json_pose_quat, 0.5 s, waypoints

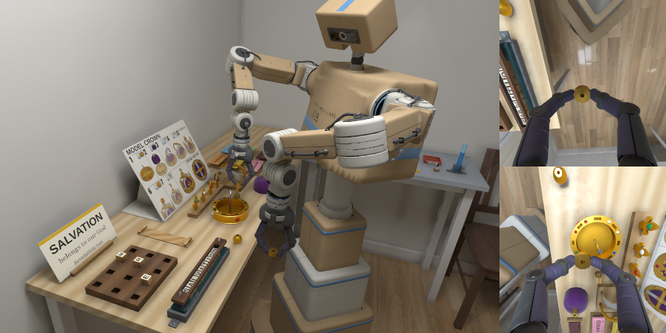R 344 -129 152, 0 1 -100, 79 -62 0, 19, tips 0 -18 145, 0 18 145. L 355 261 142, 0 0 -100, -79 62 0, 19, tips 0 17 145, 0 -18 146. Base. Camera 651 929 725, -28 -86 -42, -96 29 4
{"right": {"position": [0.344, -0.129, 0.152], "rotation": [0.002, -0.899, -0.438, -0.003], "gripper": 0.019, "thumb": [0.000, -0.018, 0.145], "index": [0.000, 0.018, 0.145]}, "left": {"position": [0.355, 0.261, 0.142], "rotation": [0.000, -0.436, 0.900, 0.002], "gripper": 0.019, "thumb": [0.000, 0.017, 0.145], "index": [0.000, -0.018, 0.146]}, "base": [0.000, 0.000, 0.000]}

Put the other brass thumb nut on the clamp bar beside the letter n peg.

{"right": {"position": [0.344, -0.126, 0.152], "rotation": [0.001, -0.899, -0.438, -0.002], "gripper": 0.004, "thumb": [0.000, 0.001, 0.137], "index": [0.000, -0.011, 0.131]}, "left": {"position": [0.355, 0.264, 0.141], "rotation": [-0.001, -0.436, 0.900, 0.001], "gripper": 0.004, "thumb": [0.000, -0.002, 0.136], "index": [0.000, 0.011, 0.132]}, "base": [0.055, 0.115, -0.166]}
